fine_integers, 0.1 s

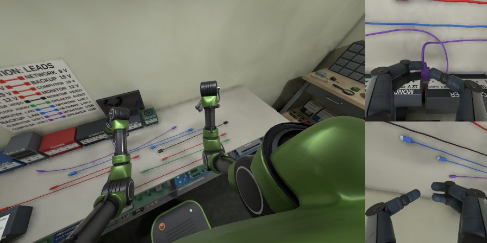R 584 -381 1045, 27 12 -96, -38 92 1, 19, tips 0 -19 130, 12 17 131, -12 17 131. L 641 161 940, 14 3 -99, 6 100 4, 10, tips 0 13 128, 12 -13 130, -12 -13 131. Base. Head -24 50. Camera 105 -32 1601, 58 -26 -77, -41 -91 0
58360,-38084,104478,-5520,27919,916,1938,0,-1907,12960,1152,1747,13089,-1151,1735,13057,64125,16076,94043,964,30043,483,953,0,1331,12821,1152,-1315,13021,-1152,-1348,13095,0,0,0,-4196,8737

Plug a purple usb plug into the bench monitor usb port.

58353,-38103,104482,-5532,27912,911,1938,0,-1900,12965,1152,1820,13110,-1151,1707,13062,64103,16065,94050,955,30044,477,0,0,740,12514,1152,-837,12782,-1152,-699,12784,-83,-5181,10,-4197,8737
